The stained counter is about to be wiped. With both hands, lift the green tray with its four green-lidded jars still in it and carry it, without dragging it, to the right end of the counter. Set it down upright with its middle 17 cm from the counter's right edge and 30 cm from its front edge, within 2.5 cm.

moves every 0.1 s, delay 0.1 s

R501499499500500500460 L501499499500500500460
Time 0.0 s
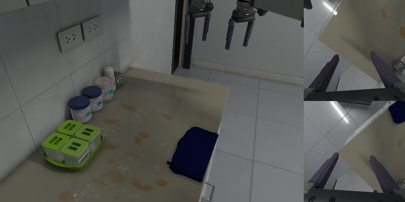C535 R591592478500600500407500463080e608529460 L551592495500600500407500463080e560529472

R499499502501500501460 L499499499501500501460
R496499505503501501460 L495499499503499502460
R490498513508501503500 L488498497508498504500
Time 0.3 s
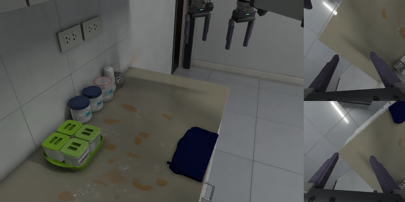C535 R591592479500600500407500463080e608529460 L551592495500600500407500463080e560529472

R484497521513501505460 L479496494512497506460
R479494528517501506460 L472494490516495508460
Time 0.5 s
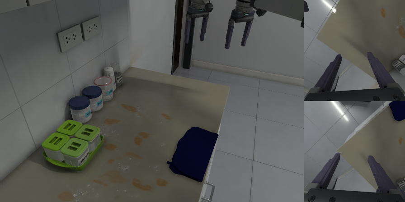C535 R590592481499600504407500464067e607529459 L549592495498600504407500462062e560529469

R476491529518500507460 L467491487518493509464
R473488529519499508467 L465488482518492509500
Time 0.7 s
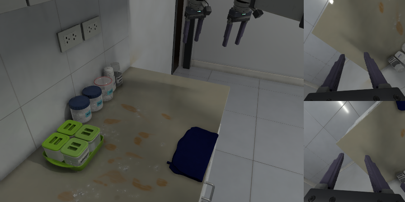C535 R586591486495599514407500464049e606529458 L544591494493599513409499460044e559529462

R471486527518497509500 L463486478518491509500
R469484522517496509500 L462484472517489509500
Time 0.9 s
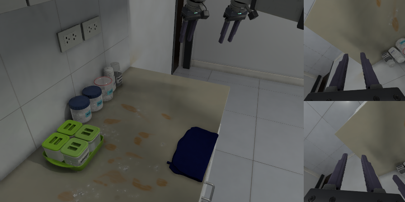C535 R581589492490596526407500464031e604529457 L537589491486596525411499455026e557529453

R467482518516494509500 L460482465516488508500
R466483511514493509500 L461483458514487507500
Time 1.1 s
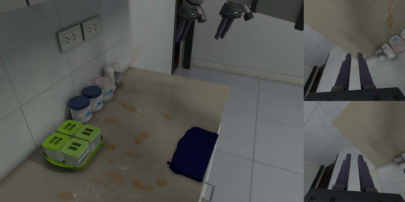C535 R577587495486593533407499462017e602529456 L532587488481593532413499450017e555529443

R467484504511492508500 L464485451512488505500
R469489495506492506500 L470489446509489502500
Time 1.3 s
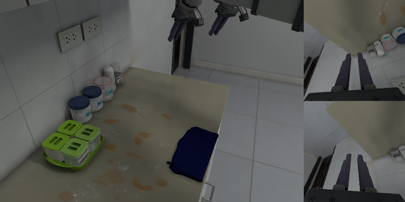C535 R569584499477587544410498457016e600529454 L522584479472587541419501442017e553529432

R472493487502493505500 L475493441506491500500
R474497481499493504500 L480497439504492498500
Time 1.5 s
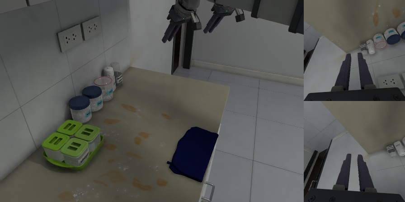C535 R562581499472584547412496453016e598529452 L516581469468584544423504436017e551529421

R474498478498493504500 L482498438503492497500
R473498477497492505500 L483499438503492496500
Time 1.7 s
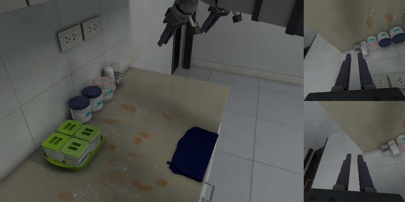C535 R557581496467583545414494449016e596529450 L512581458466583545427507432017e549529410

R473498477496492505500 L483498438504492496500
R472498475495492506500 L483498439504492495500
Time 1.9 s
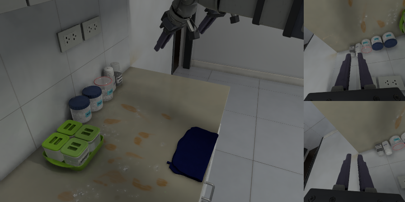C535 R552581491463583542417491445016e594529448 L508581446466583545430510429017e547529400

R471498472495492506500 L483498439505493495500
R470497469494492507500 L483497439506492494500
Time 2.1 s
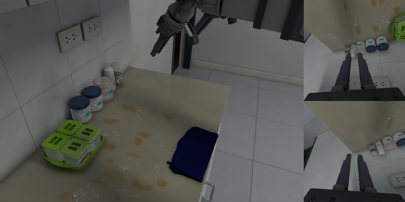C535 R547581487458583537420486441016e592529447 L505581434466582546435514426017e545529389

R470496468493492507500 L484496439507492494500
R468495465492491508500 L484495439508492493500
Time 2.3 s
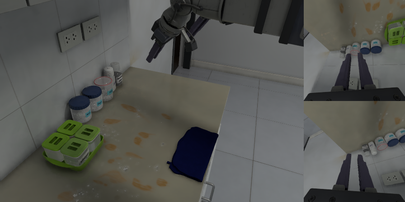C535 R542581483454582534423483438016e590529445 L502580426467582547437518424017e542529379

R468493463491491509500 L484494440509492493500
R467492459490491509500 L483492441511491493500
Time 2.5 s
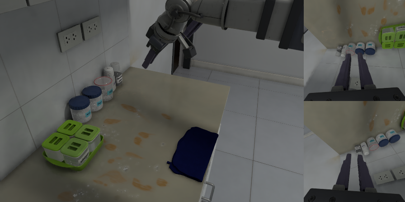C535 R535580475447581525429474435016e587529443 L498580411469581550444527422017e540529368

R466490456489491510500 L483490442512491492500
R466487453487491511500 L483488442513491492500
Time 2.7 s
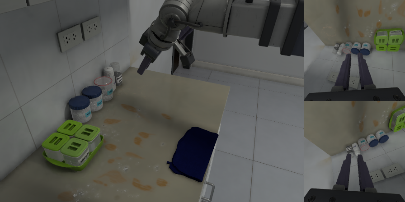C535 R528579467441579517434466433016e585529441 L495578400470579554450535421017e537529357

R467484451485491512500 L482485443515492491500
R469482449484490512500 L482482446516492491500
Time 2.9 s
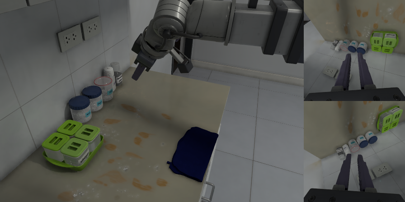C535 R521577459436576508441457432016e582529439 L491576389471576559457544421017e534529346

R471479450484490511500 L481480450517492491500
R473477452483491511500 L482477453517492492500
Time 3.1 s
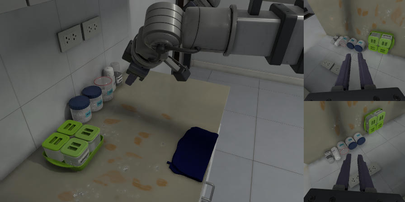C535 R515574449430571496449446434016e580529437 L488573378472571565464555425017e530529334

R476474452483492511500 L482475455518492492500
R479472454483492511500 L482473457518493493500
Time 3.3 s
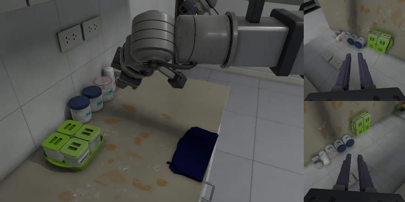C535 R510570440426565485457436437016e577529435 L484569369472565571471565430017e527529324

R482471456483492510500 L481471459518494493500
R486472462483493509500 L483472464517495494500
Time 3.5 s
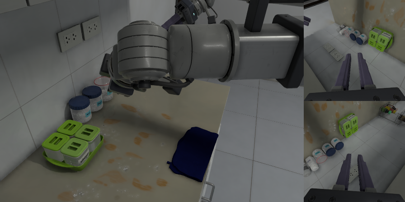C535 R505565431422558474464426443016e575529433 L480565361472557577478574437017e523529315

R489474469485494508500 L485475470515495495500
R493479478489495506500 L490480479511496497500
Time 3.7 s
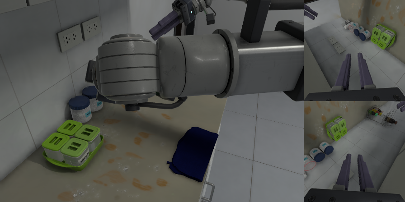C535 R502560423421550465471419450016e573529432 L477560353471549582483582445017e520529306

R496486487493497504500 L494486487507498498500
R499492494 L497492494504499499500
